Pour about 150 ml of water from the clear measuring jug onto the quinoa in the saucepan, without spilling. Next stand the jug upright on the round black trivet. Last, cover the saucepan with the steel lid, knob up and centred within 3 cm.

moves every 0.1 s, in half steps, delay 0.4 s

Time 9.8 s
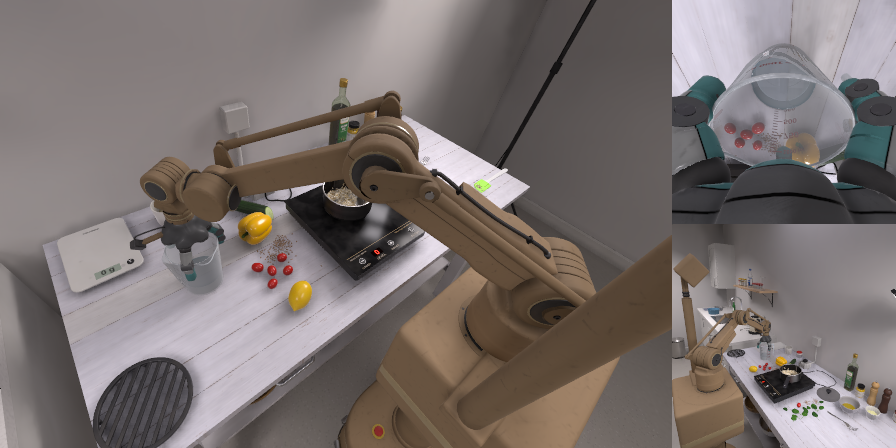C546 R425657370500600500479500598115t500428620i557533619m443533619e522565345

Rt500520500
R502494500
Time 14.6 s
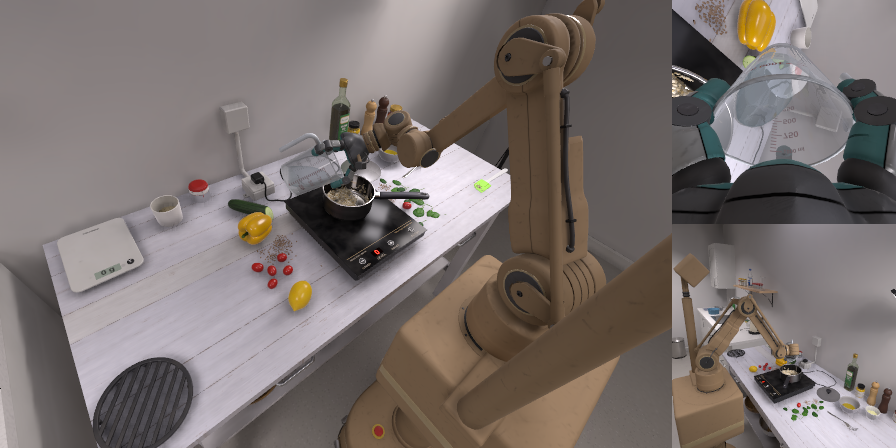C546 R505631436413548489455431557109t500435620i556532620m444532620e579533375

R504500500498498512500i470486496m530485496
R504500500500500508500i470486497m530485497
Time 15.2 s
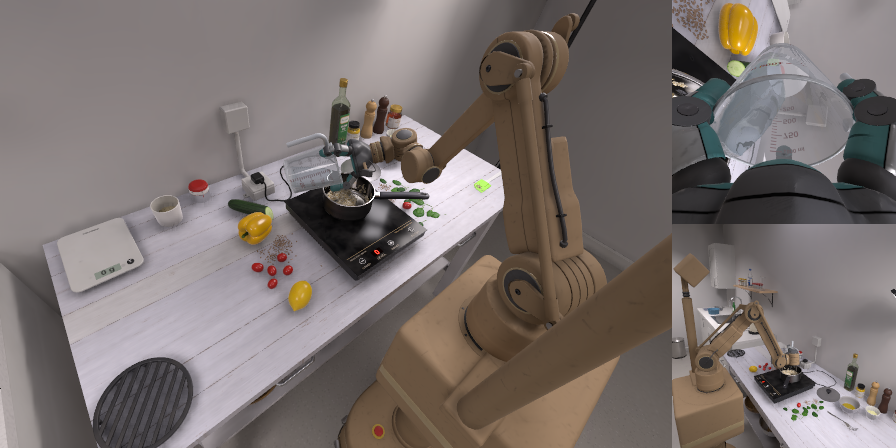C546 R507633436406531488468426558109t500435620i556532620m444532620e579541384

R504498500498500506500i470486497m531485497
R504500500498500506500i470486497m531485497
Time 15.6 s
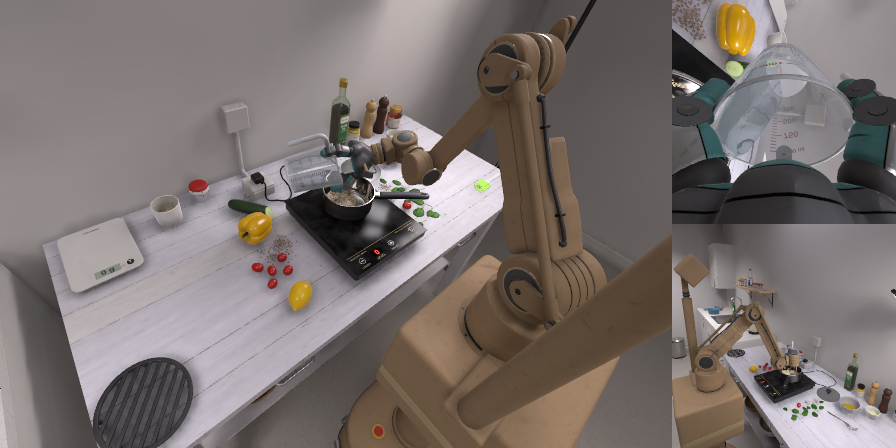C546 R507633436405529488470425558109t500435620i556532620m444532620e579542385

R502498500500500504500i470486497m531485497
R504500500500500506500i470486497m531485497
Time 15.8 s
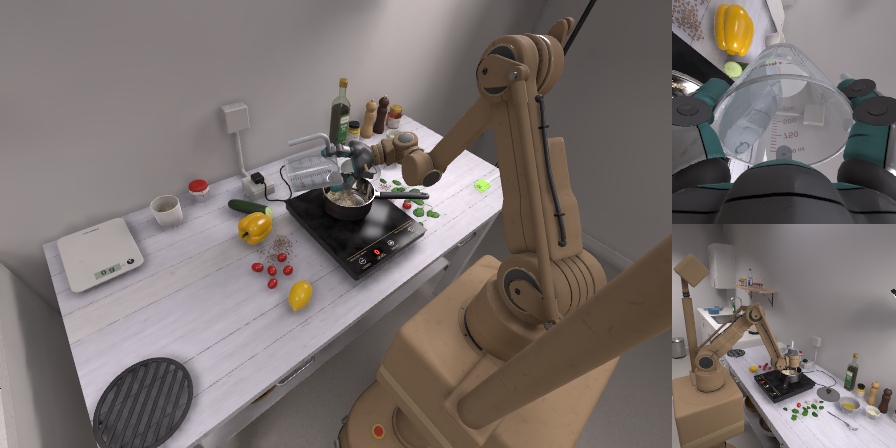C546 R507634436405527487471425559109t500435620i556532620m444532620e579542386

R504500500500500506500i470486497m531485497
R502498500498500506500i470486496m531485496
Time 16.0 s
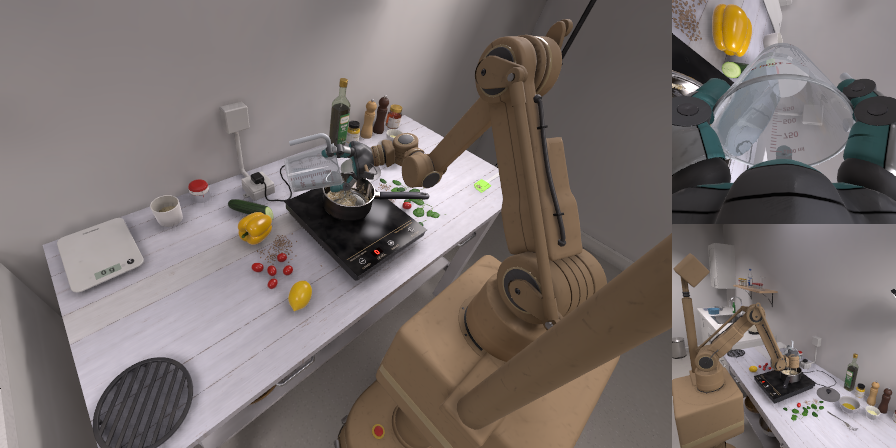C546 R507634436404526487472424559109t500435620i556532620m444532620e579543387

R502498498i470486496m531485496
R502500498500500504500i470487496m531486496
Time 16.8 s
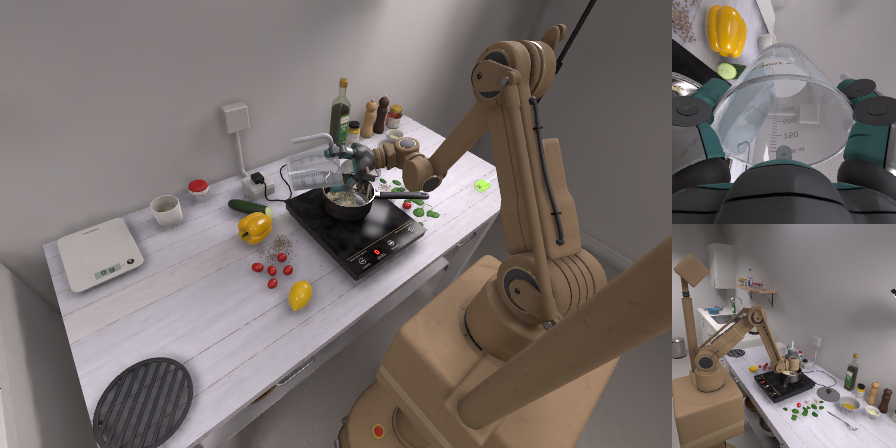C546 R508634436403520487476423559109t500435620i556532620m444532620e579545389

hold
hold
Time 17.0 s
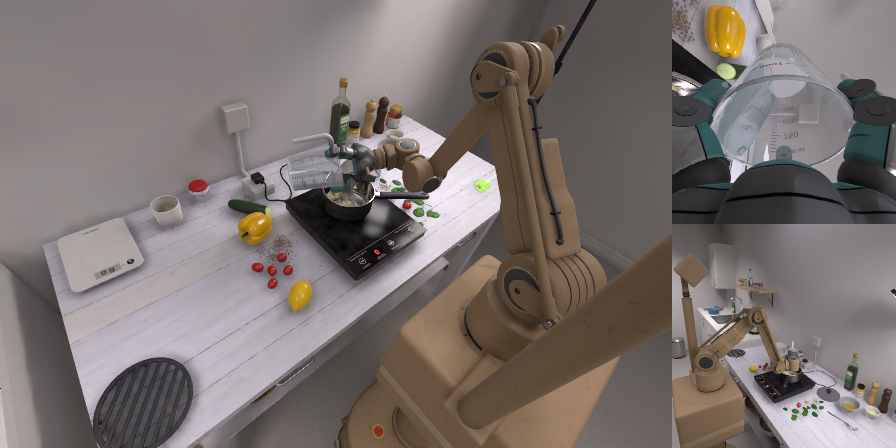C546 R508634436403519487477423559109t500435619i556532620m444532619e579546390

R500498498500500498500
R498496498500500494500
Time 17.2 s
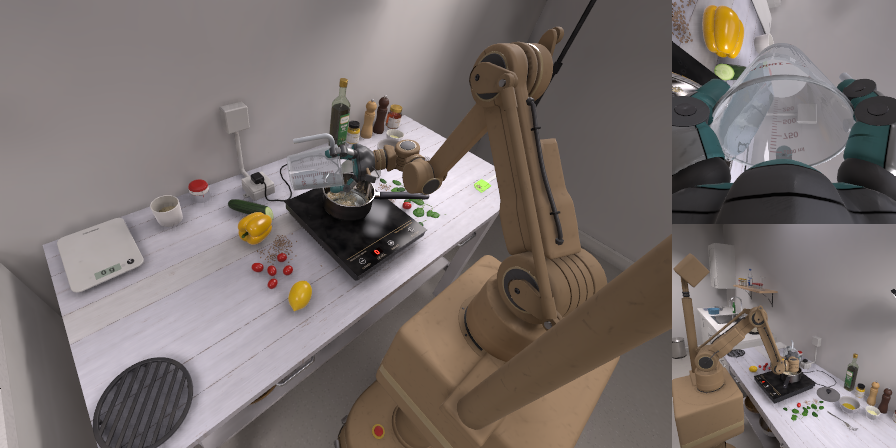C546 R508634436402518487478423559109t500435619i556532620m444532619e579547390

R494494498500500486500
R490490498502500478500
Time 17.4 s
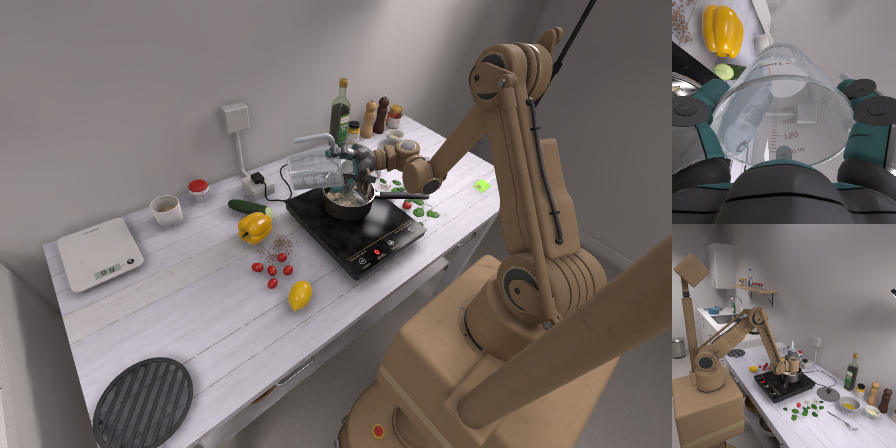C546 R508634436402517487479422559109t500435619i556532620m444532619e579547390

R488488498504500474500
R488484498505500468500
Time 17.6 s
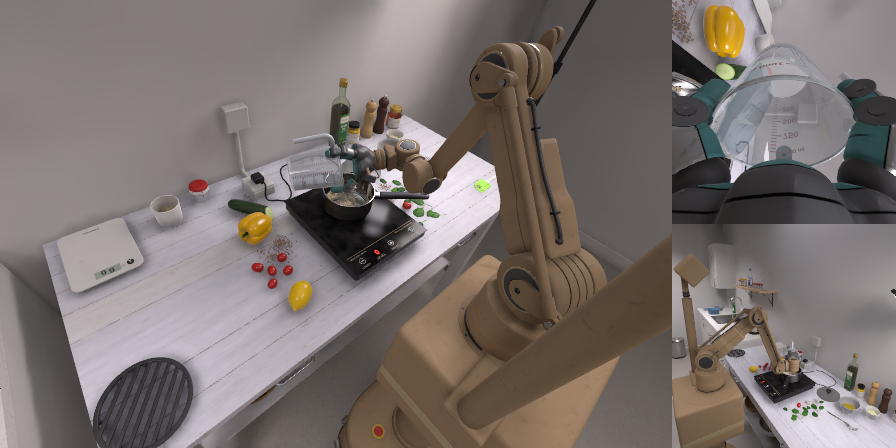C546 R508634436403519487477423559109t500435619i556532620m444532619e579546390

R484482494505500466500
R482480488505500466500
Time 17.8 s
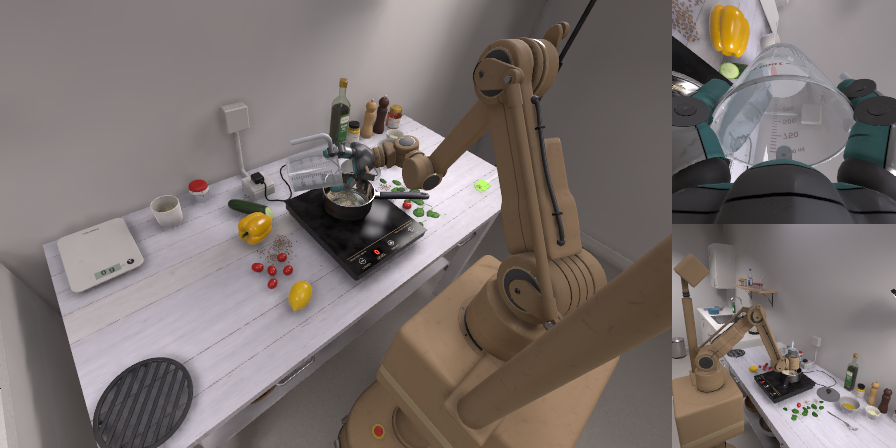C546 R507634436404525487472424559109t500435619i556532620m444532619e579544388

R478480476505500466500
R473480462505502466500
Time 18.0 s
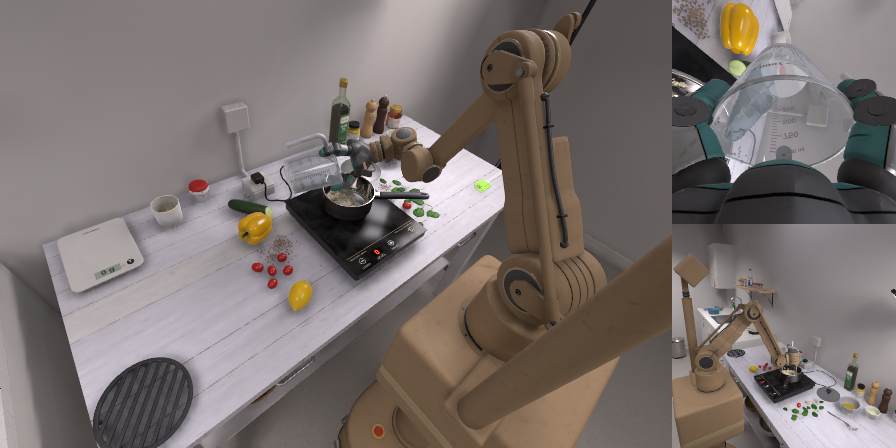C546 R506633436406533488466426558109t500435619i556532620m444532619e579540384

R465484443505502468500
R457490427503500468500t500525498i468482493m532481494
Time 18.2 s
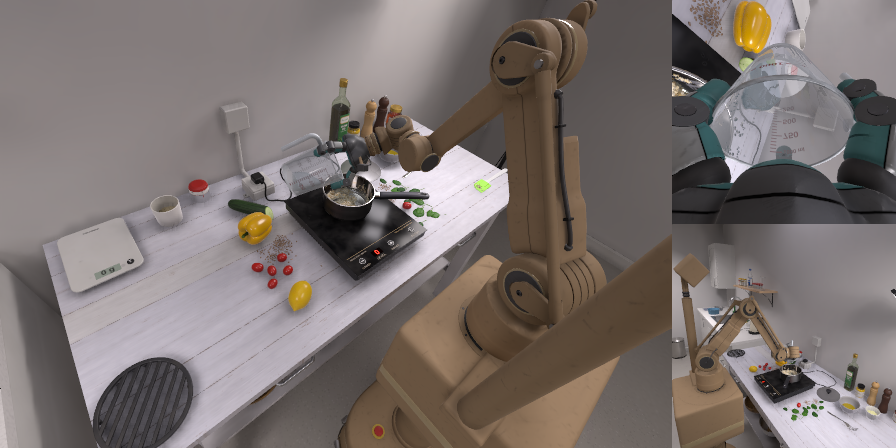C546 R505631436412546488456430557109t500435619i556532620m444532619e579535378

R452496415503500468500
R448498409505500470500
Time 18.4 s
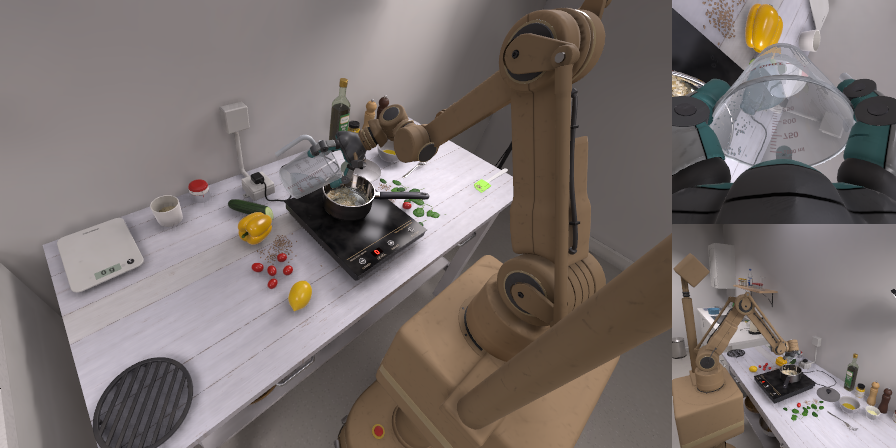C546 R502629432421560490445437555109t500435619i556532620m444532619e578531371

R448496407505500472500
R448498407503500472500
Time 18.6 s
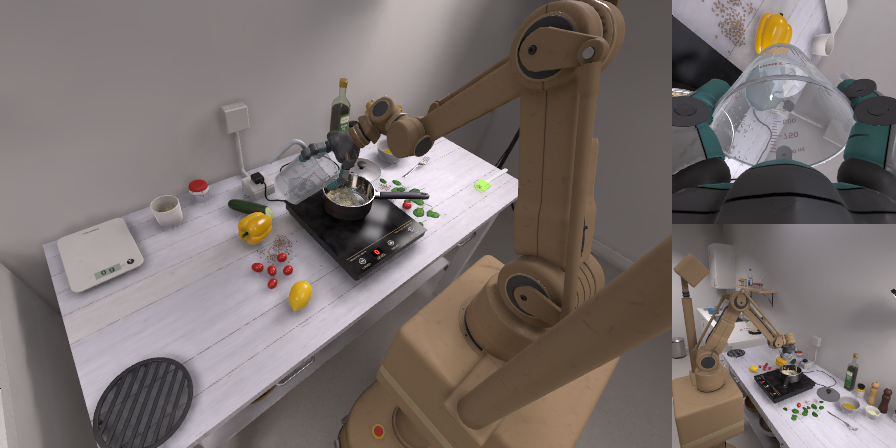C546 R498628426429570491438444554109t500435619i556532620m444532619e578527364

R448498407503500472500
R448498407503498472500
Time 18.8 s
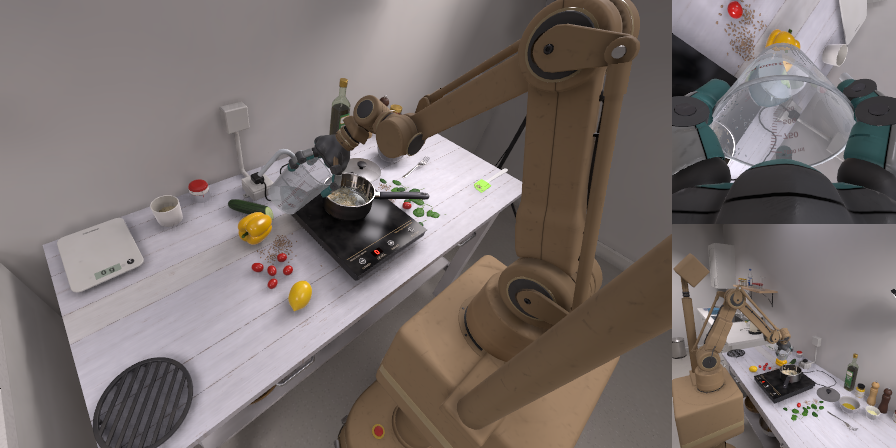C546 R492628416439579492431451554108t500435619i556532620m444532619e576524357

R450498405503498472500
R448500407502500474500
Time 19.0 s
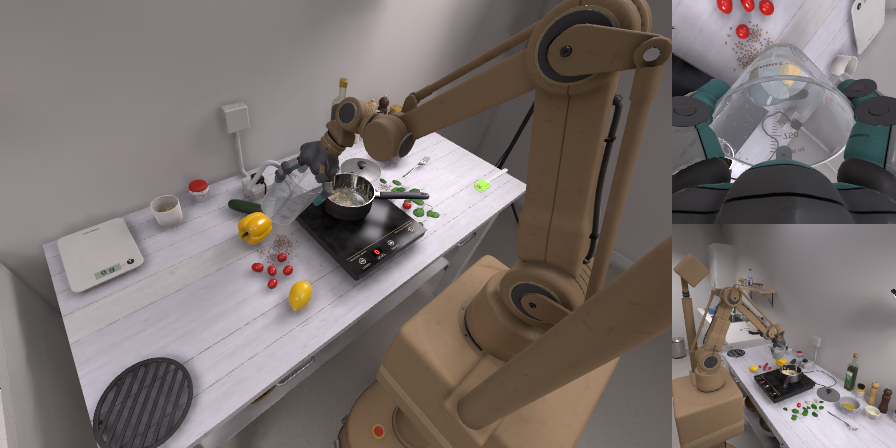C546 R488628408445584493427457553108t500435619i556532619m444532619e575523351

R448500407502500476500
R448500407502498476500
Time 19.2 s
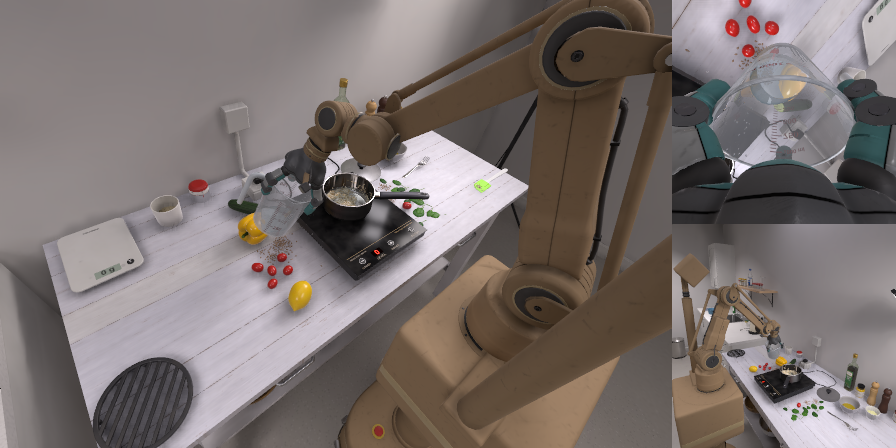C546 R481628396458590495422466553108t500435619i556532619m444532619e573522347

R448500409502498476500
R450500411502500478500
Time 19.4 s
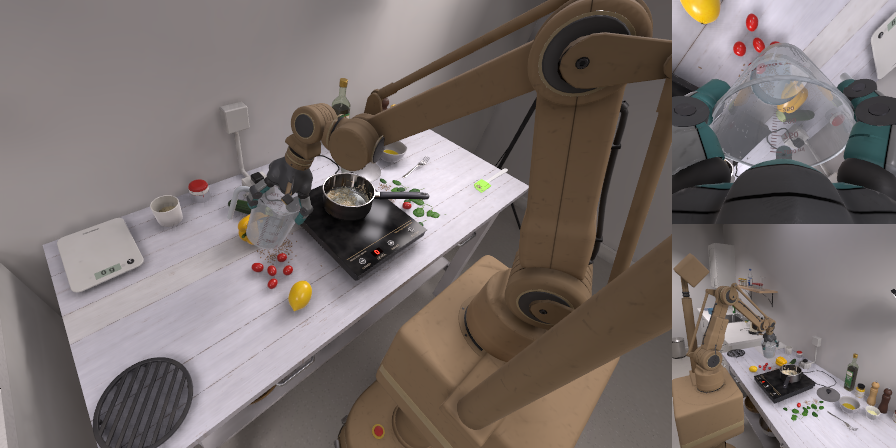C546 R475628386468595496418475552108t500435619i556532619m444532619e570522343

R455500419500500482500
R463500433500500486500
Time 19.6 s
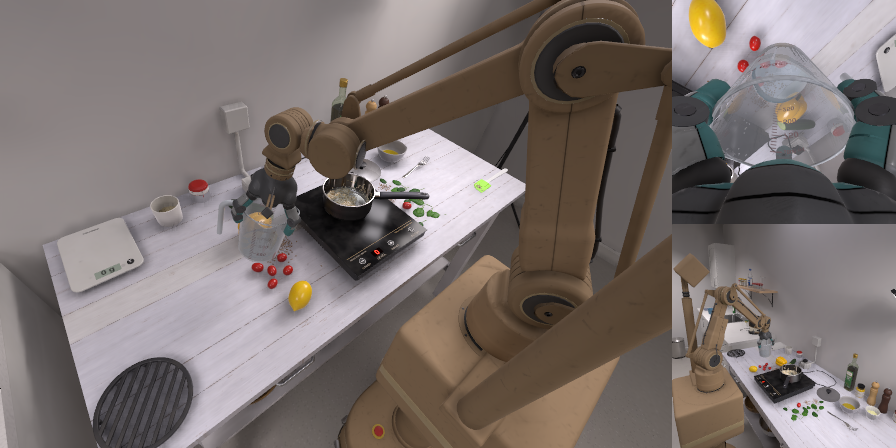C546 R469628375477597497416482552108t500435619i556532619m444532619e566523341

R471498451500500492500
R481498468500500496500
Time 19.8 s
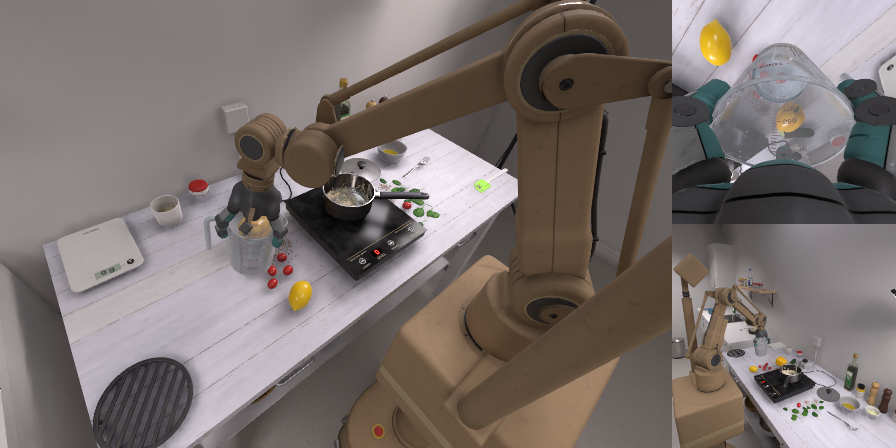C546 R464629365486599499415489551108t500435619i556532619m444532619e561525338

R492498484500500498500
R498498494
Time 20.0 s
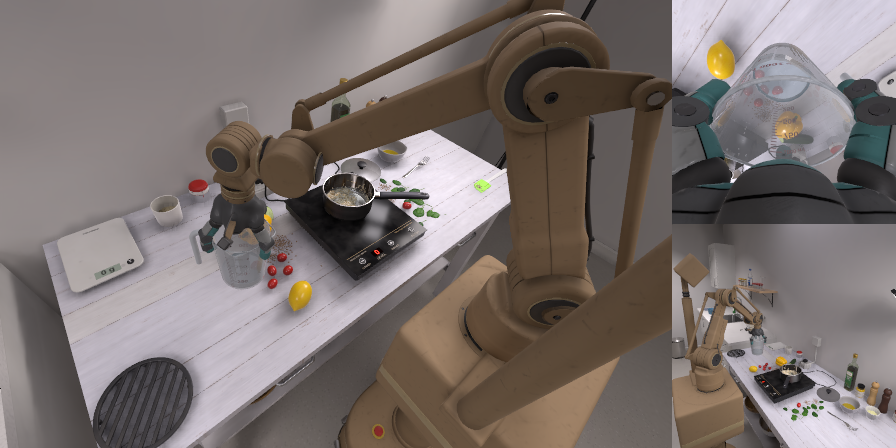C546 R459629357493600499414494551108t500435619i556532619m444532619e556527336

hold
hold
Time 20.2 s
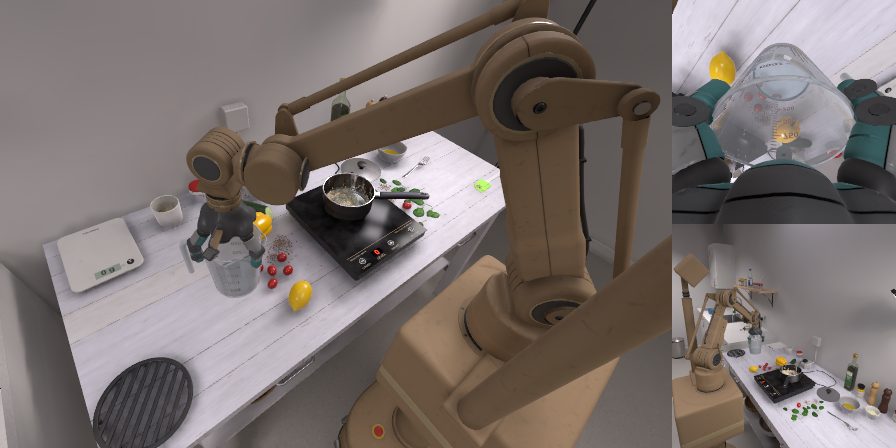C546 R456629352496600500414497552108t500435619i556532619m444532619e553529334

R502496500500500498500
hold
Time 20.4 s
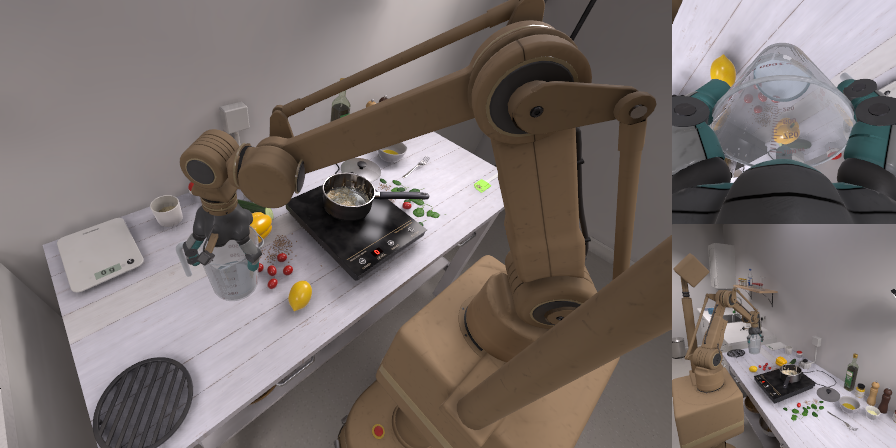C546 R455629351497600500414497552108t500435619i556532619m444532619e551530333

hold
R496500492
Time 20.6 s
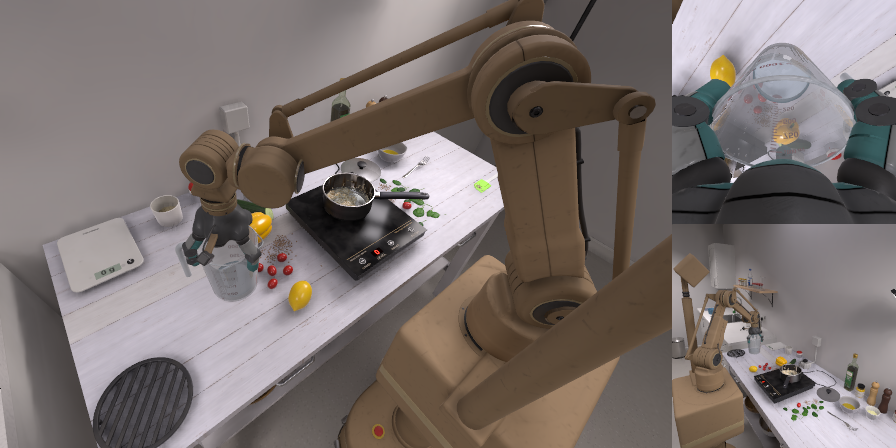C546 R455629351497600500414497552108t500435619i556532619m444532619e551530333

R490500482
R479500464
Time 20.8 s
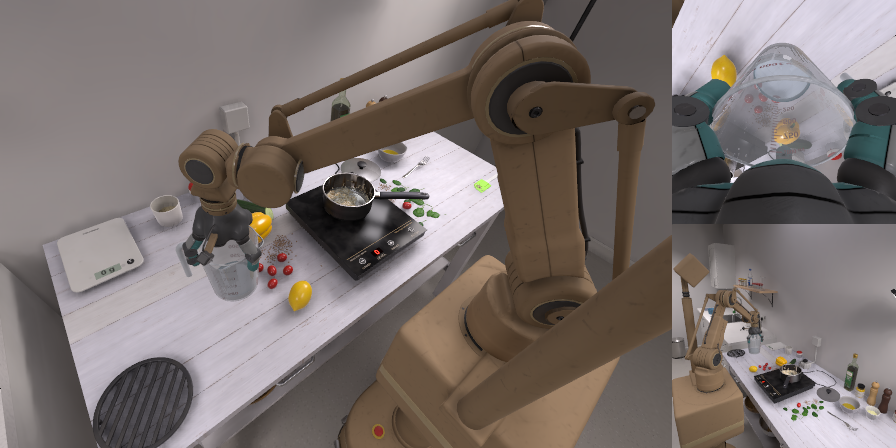C546 R455629351498600500414498552108t500435619i556532619m444532619e551530333

R471500447502500500500
R461500431
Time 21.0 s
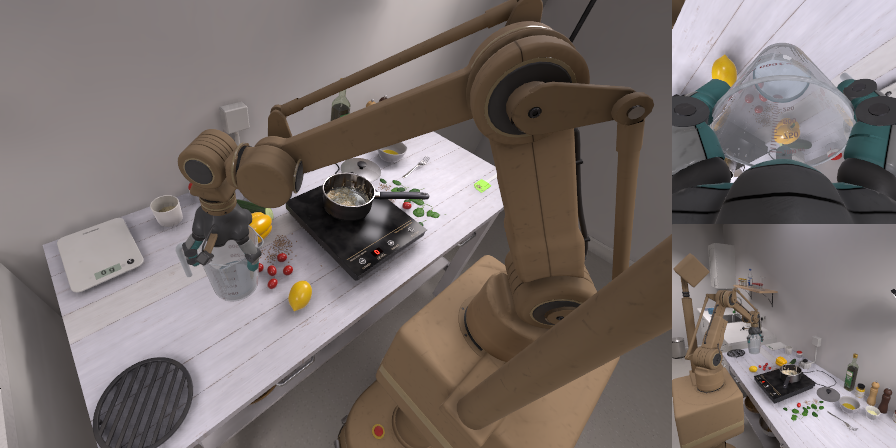C546 R455629351498600500414498552108t500435619i556532619m444532619e551530333

R455500421
R451502417
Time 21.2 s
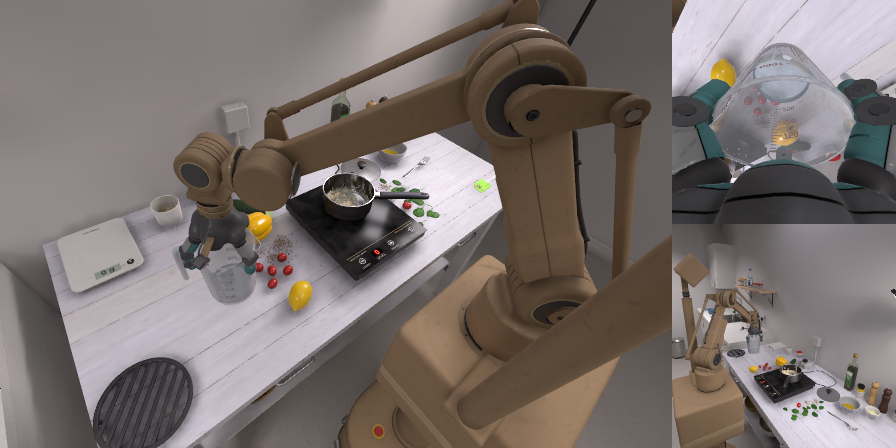C546 R454629348498600500414498552108t500435619i556532619m444532619e550530333

R449502417
R450502415
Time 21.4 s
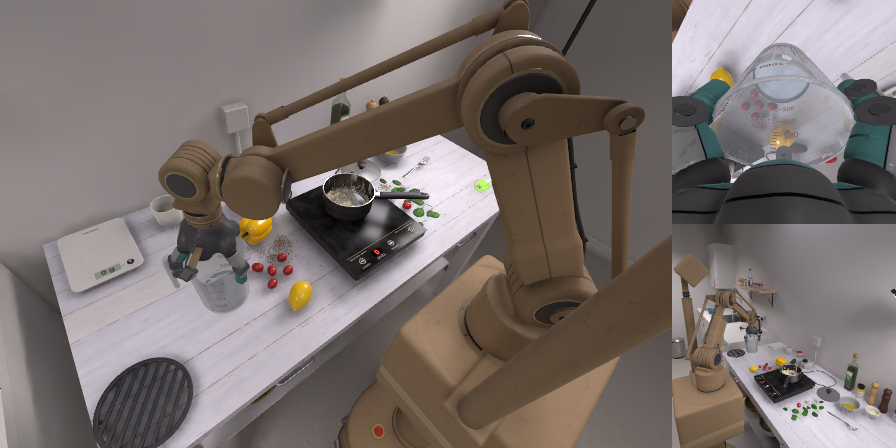C546 R450630342498600501414498552108t500435619i556532619m444532619e548531331

R451502417
R453510419
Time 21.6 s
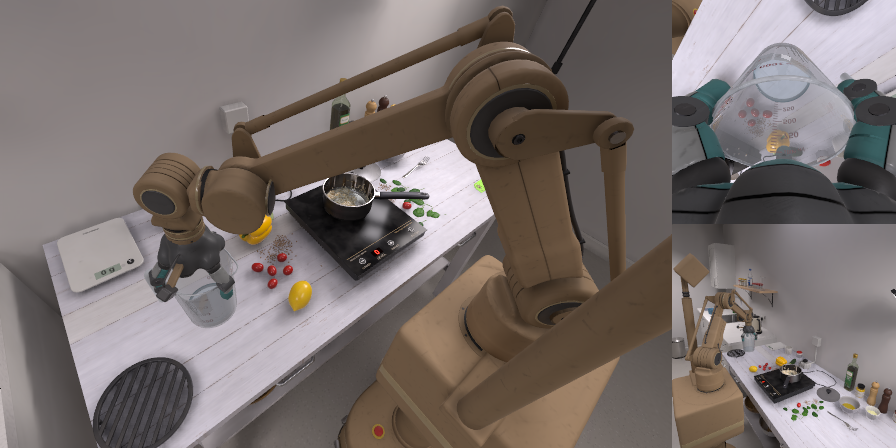C546 R446630335498600501414498552108t500435619i556532619m444532619e545534328

R453518421
R455528425
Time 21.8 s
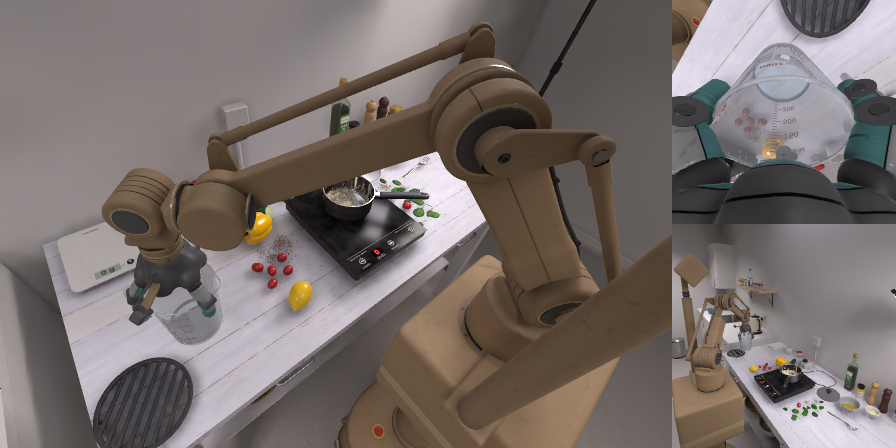C546 R439630323498600501414498552108t500435619i556532619m444532619e541537325

R461538433
R471544447
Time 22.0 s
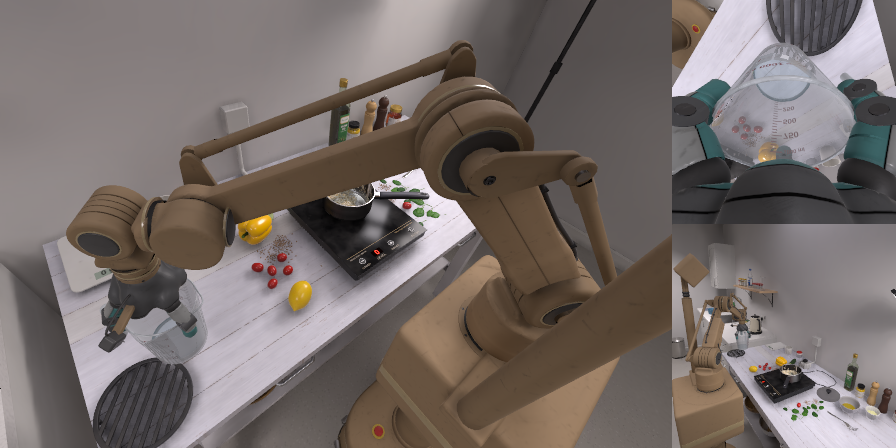C546 R435631316498600501414498552108t500435619i556532619m444532619e537541321

R479548462
R488548478
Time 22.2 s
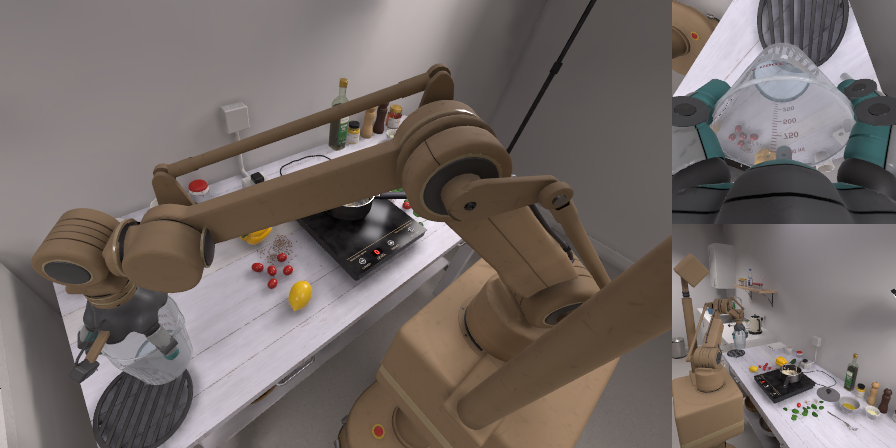C546 R430633308498600501414498552108t500435619i556532619m444532619e533545317

R494542490
R498534496
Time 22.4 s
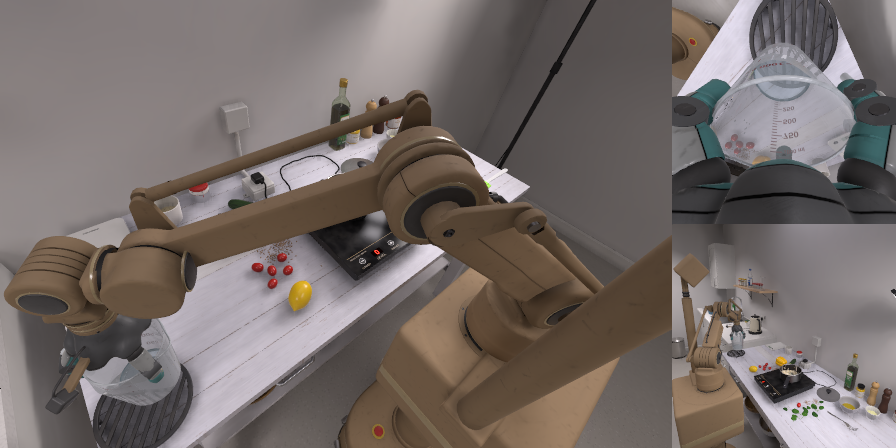C546 R425637300498600501414498552108t500435619i556532619m444532619e528551314

R502526500
R502516500
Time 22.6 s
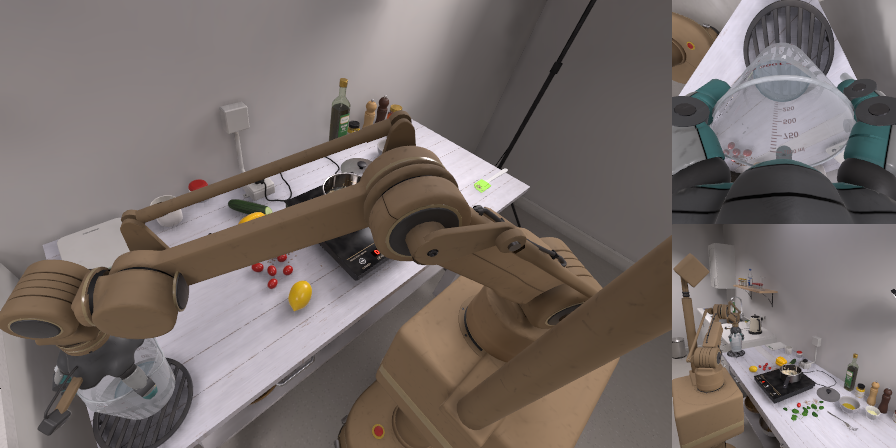C546 R422644295498600501414498552108t500435619i556532619m444532619e525556312

R502510502t500519500i475486498m525486498
R500506500t500506501i491495501m509495501
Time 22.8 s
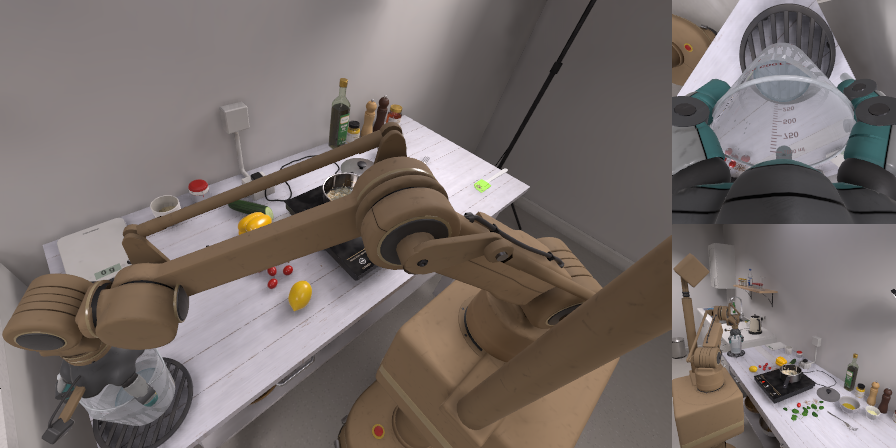C546 R422649294498600501414498552108t500435619i556532619m444532619e523559311

R500502500t500499500i500500501m500500501
Ri500500501m500500501
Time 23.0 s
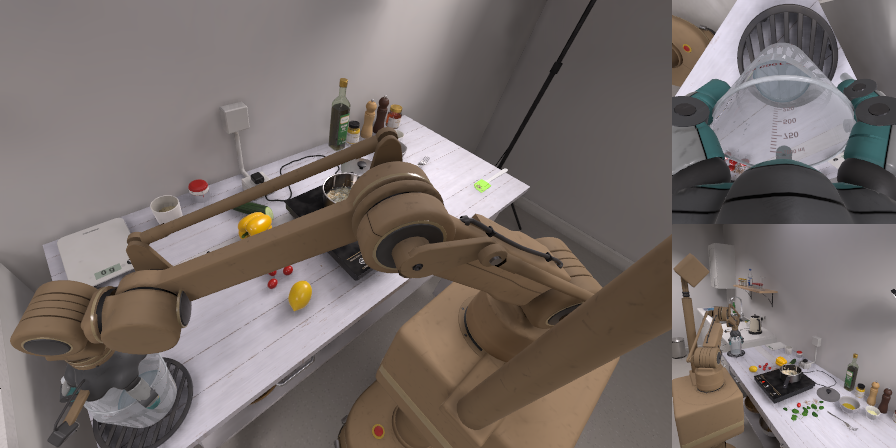C546 R422652294498600501414498552108t500435619i556532619m444532619e523561311

Ri500500501m500500501
Rt500500501i499500500
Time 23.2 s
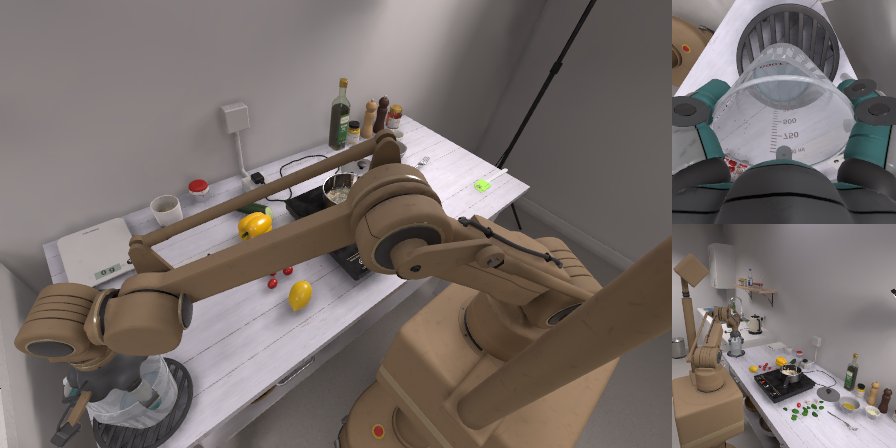C546 R422653294498600501414498551109t500435619i556532619m444532619e522561311

Rt500498500i501501500m499501500
Rt500494500i505503500m495503500
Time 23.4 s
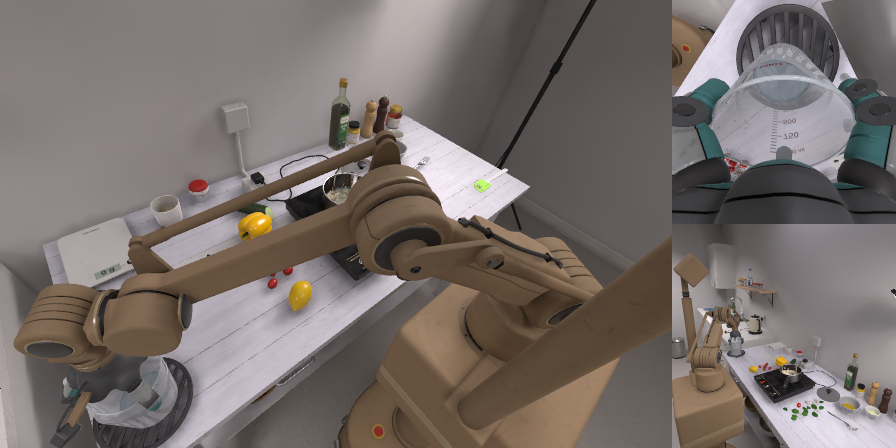C546 R422653294498600501414498551112t500434619i557533620m442533619e522562311

Rt500490500i509505500m491505500
R502498500t500491500i509505499m491505499
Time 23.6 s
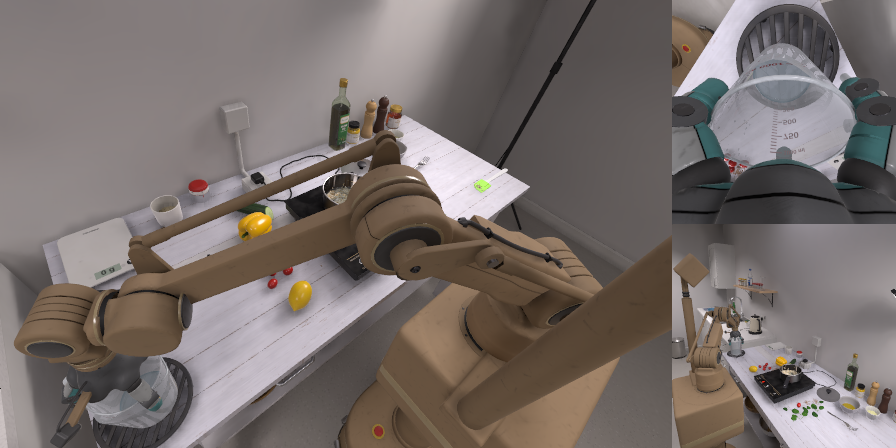C546 R422653294498600501414498551114t500433619i558534620m441534620e522562311

R502492500t500496500
R502482500t500501500i501500500m499500500
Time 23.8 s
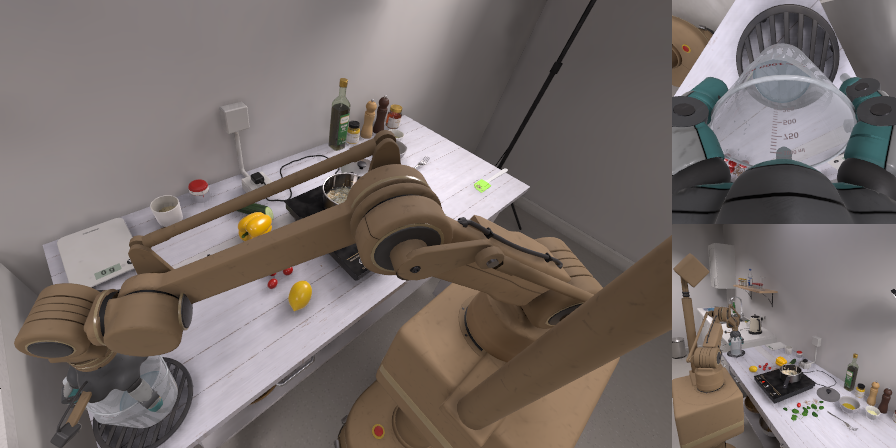C546 R422653294498600501414498552116t500432619i559534620m441534620e522562311

R502470502i498499500m502499500
R502456502m503498501
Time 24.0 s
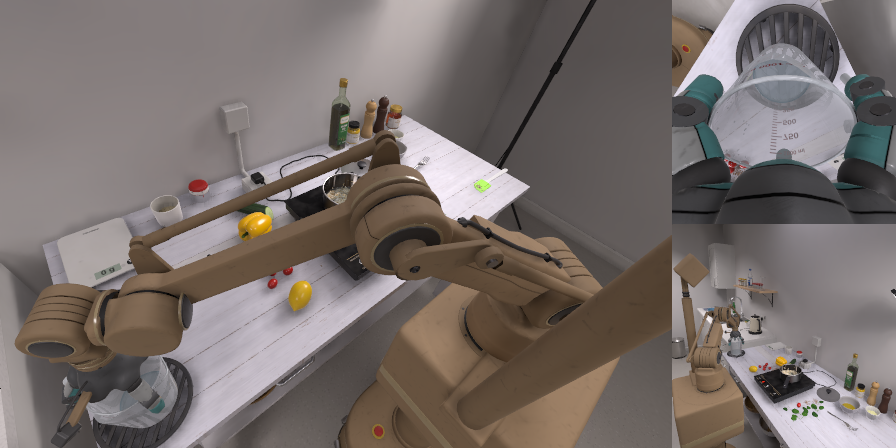C546 R422653294498600501414498552125t500427619i563536620m437537620e522562311

R506446508
R514442522
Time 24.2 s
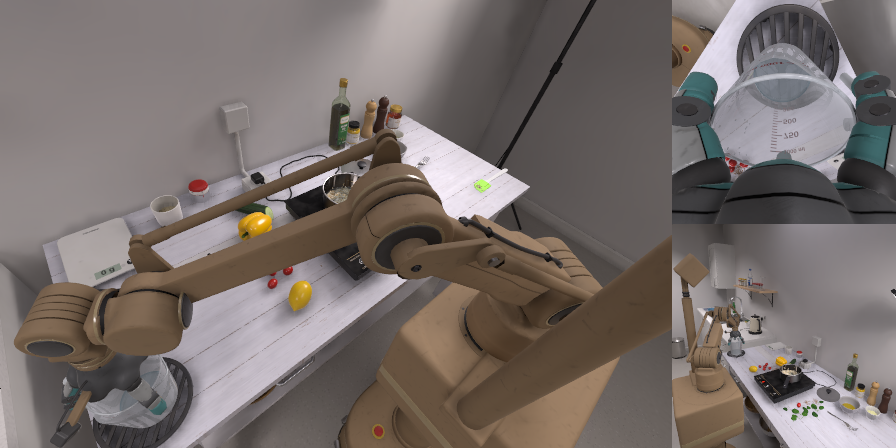C546 R422652294498600501414498552133t500423619i568539619m432539619e522561311

R523448538t500503500i497498500m502499500
R533462555t500507500i494497500m505497500
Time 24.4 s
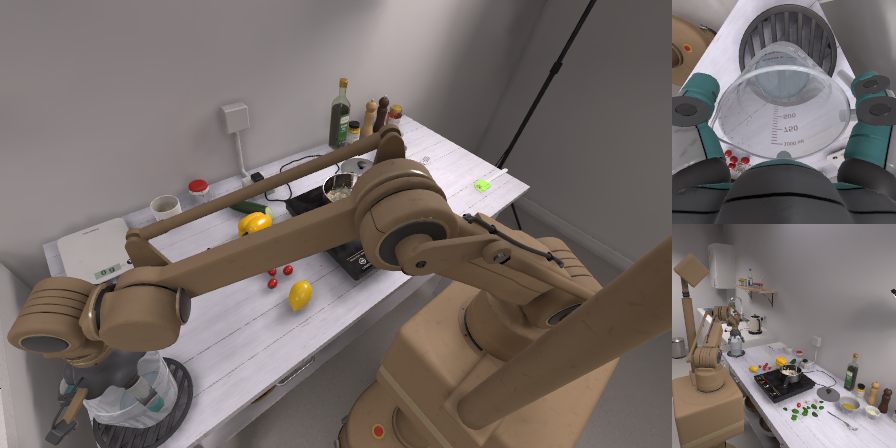C546 R422649294498600501414498552133t500424619i567539619m433539619e523560311

R541476571t500510500i492495500m508496500
R548490585t500511500i491495500m509495500
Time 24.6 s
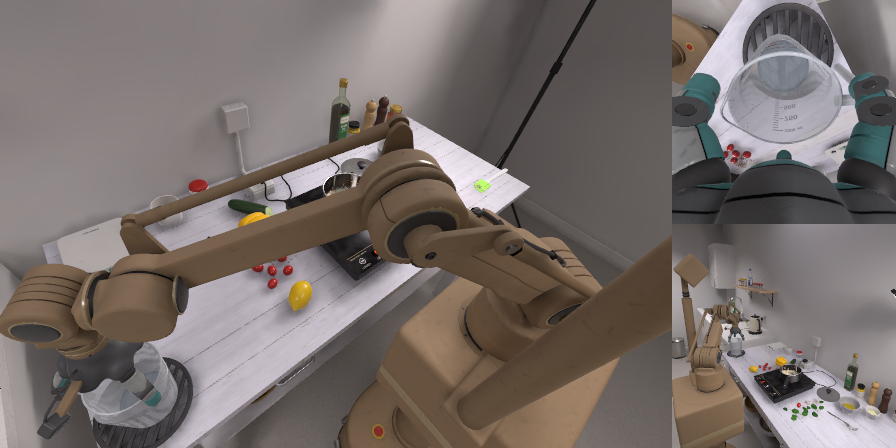C546 R423643295498600501414498552131t500425619i566538619m434538620e525557311

R552500593t500511500i490494500m509495500
R552504593502500498500t500511500i489494500m510495500
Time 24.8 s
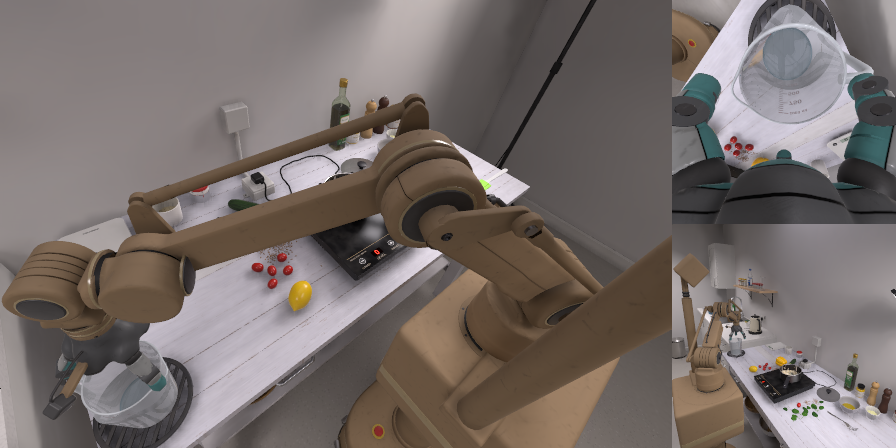C546 R426637300497600500414498551128t500426619i564537619m435537620e528552313

R552504593t500512500i489494500m510494500
R552502593t500512500i489494500m510494500
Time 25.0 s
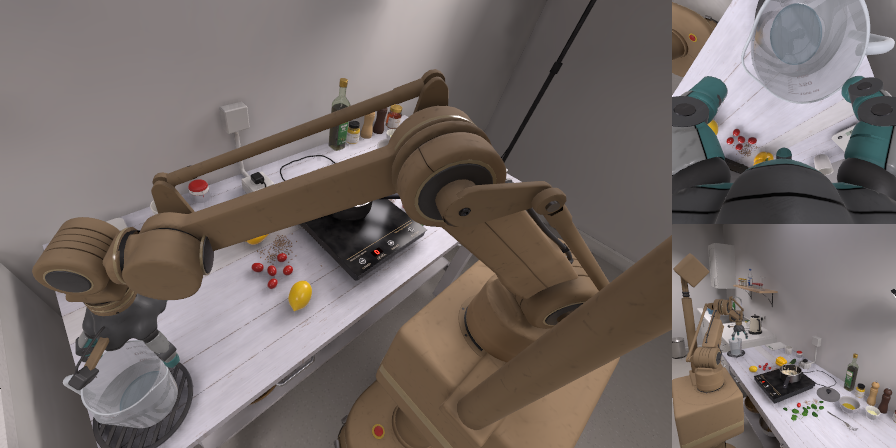C546 R430635309497600500414497551116t500432620i559534619m440535620e531547317

R554502595t500512500i489494500m510494500
R552502595t500512500i490494500m510494500
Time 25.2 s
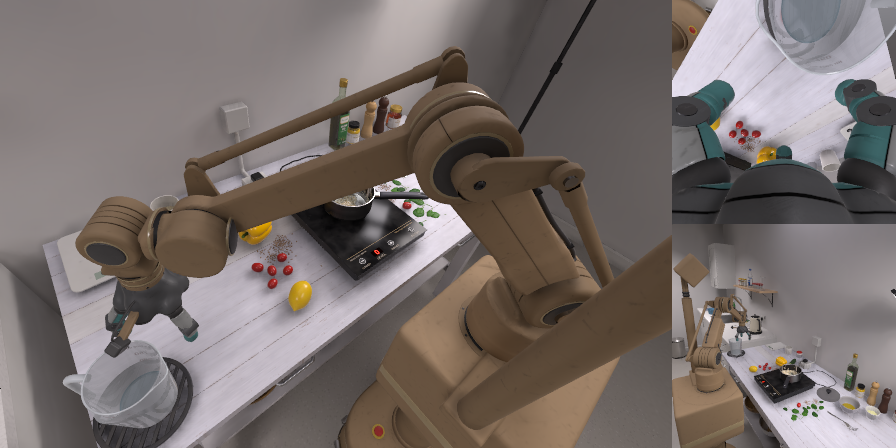C546 R436636319497600500414497551104t500439620i554531619m445532620e535542321

R552504593t500511500i490494500m510494500
R552504593t500505500i496498500m510494500
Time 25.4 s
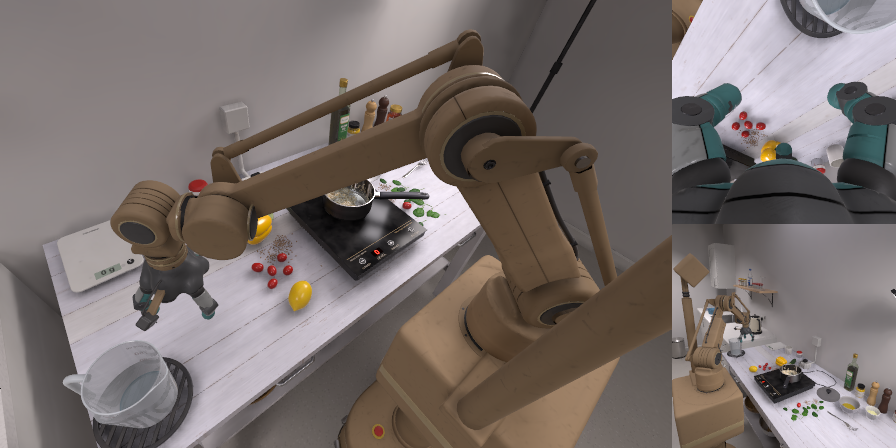C546 R442636329498600501414498551091t500446620i548528619m450529620e539539325

R552502593t500504500i496498500m505497500
R552502593t500501500i499499500m502499499
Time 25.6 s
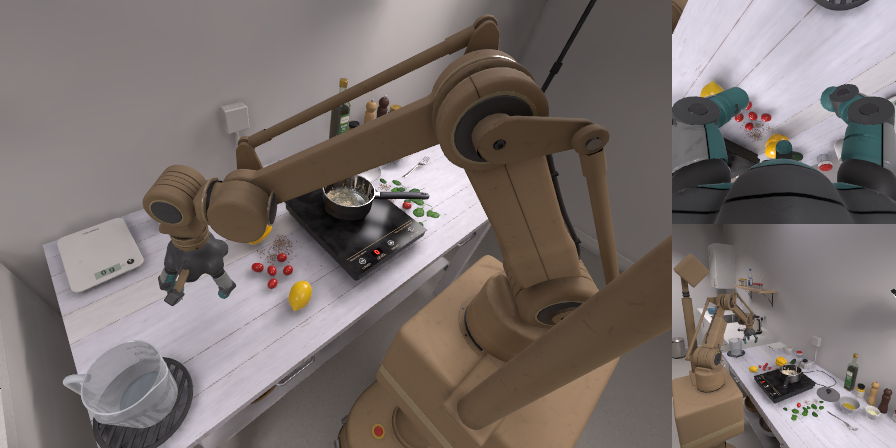C546 R448637340498600501414498551078t500452620i542525619m456526620e542536329

R552504593t500507498i492496498m507496497
R554504595t500501500i499499500m502499500
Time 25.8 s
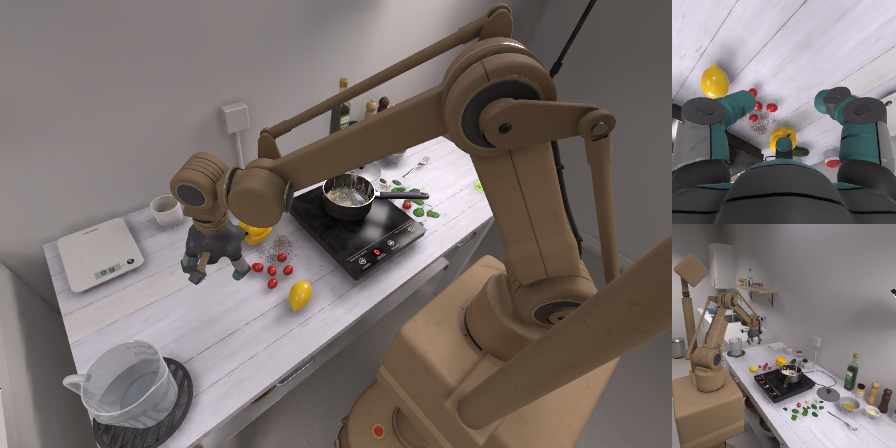C546 R453637350498600501414498551065t500459620i537522619m461523620e545534333

R552502595t500502499i498499499m503498499
R552502593t500498501i500500501m499501501
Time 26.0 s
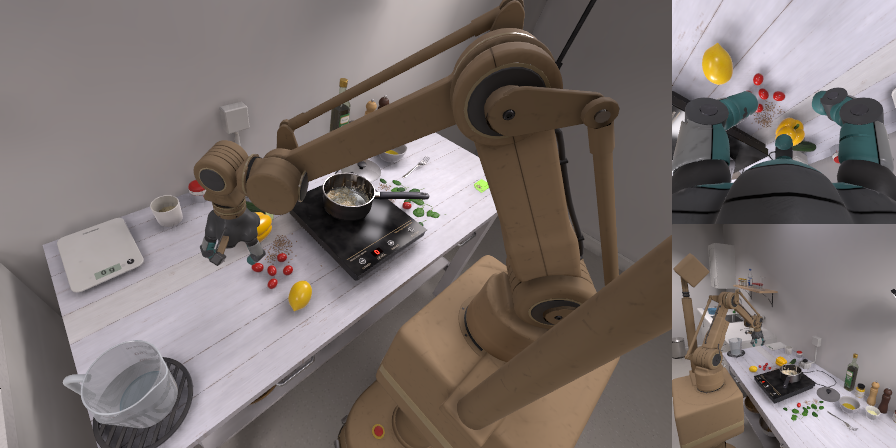C546 R459637360498600501414498551061t500460620i536521619m465520620e548532336

R552504593i500500501
R552504593
